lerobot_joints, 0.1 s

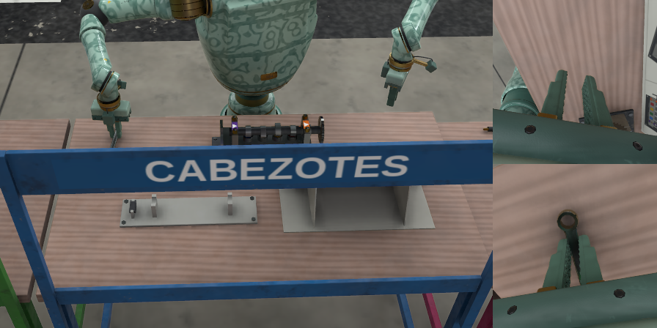R joints 119 128 -127 121 -141 99 173, 188 -532 18, -2 2 -100, 42 91 1, 11. L joints 122 43 -120 97 -99 90 -114, 504 244 184, -1 -1 -100, 71 -70 0, 20. Torso joints 333. Base. Camera 1720 -679 1359, -66 25 -70, 35 94 1
{"right_j1.pos": 119.0, "right_j2.pos": 128.1, "right_j3.pos": -126.7, "right_j4.pos": 120.9, "right_j5.pos": -140.9, "right_j6.pos": 98.9, "right_j7.pos": 173.0, "right_grip.pos": 10, "left_j1.pos": 122.4, "left_j2.pos": 42.6, "left_j3.pos": -120.4, "left_j4.pos": 96.9, "left_j5.pos": -98.7, "left_j6.pos": 90.4, "left_j7.pos": -114.3, "left_grip.pos": 18, "t1.pos": 332.6, "forward.pos": 0.0, "left.pos": 0.0, "turn_left.pos": 0.0}

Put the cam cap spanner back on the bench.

{"right_j1.pos": 119.4, "right_j2.pos": 128.2, "right_j3.pos": -127.7, "right_j4.pos": 120.9, "right_j5.pos": -141.5, "right_j6.pos": 97.9, "right_j7.pos": 173.6, "right_grip.pos": 0, "left_j1.pos": 122.4, "left_j2.pos": 42.6, "left_j3.pos": -120.4, "left_j4.pos": 96.9, "left_j5.pos": -98.7, "left_j6.pos": 90.4, "left_j7.pos": -114.3, "left_grip.pos": 18, "t1.pos": 332.6, "forward.pos": 0.0, "left.pos": 0.0, "turn_left.pos": 0.0}
